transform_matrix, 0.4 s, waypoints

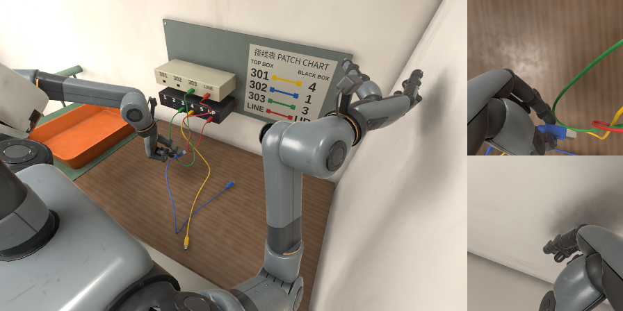R 564 -266 582, 89 37 26, 41 -91 -11, 96, tips 17 -13 122, 29 106 123, 6 107 125, -18 107 121. L 455 218 181, 52 -60 -61, 36 -50 79, 0, tips 15 -36 123, 25 -58 125, 6 -45 63, -14 -43 56. Base. Camera 81 -277 733, 62 40 -68, 58 -81 5
right matrix: -0.194 0.407 0.893 0.564 -0.208 -0.906 0.368 -0.266 0.959 -0.114 0.260 0.582; gripper: 0.096; thumb: 0.017 -0.013 0.122; index: 0.029 0.106 0.123; middle: 0.006 0.107 0.125; ring: -0.018 0.107 0.121
left matrix: 0.777 0.360 0.516 0.455 0.628 -0.498 -0.598 0.218 0.041 0.789 -0.613 0.181; gripper: 0.000; thumb: 0.015 -0.036 0.123; index: 0.025 -0.058 0.125; middle: 0.006 -0.045 0.063; ring: -0.014 -0.043 0.056
base: 0.000 0.000 0.000

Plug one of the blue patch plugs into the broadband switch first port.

right matrix: -0.193 0.405 0.894 0.564 -0.208 -0.907 0.366 -0.267 0.959 -0.116 0.259 0.581
left matrix: 0.677 0.416 0.608 0.472 0.688 -0.062 -0.723 0.353 -0.263 0.907 -0.328 0.219; thumb: 0.019 -0.049 0.119; index: 0.024 -0.046 0.120; ring: -0.013 -0.043 0.056
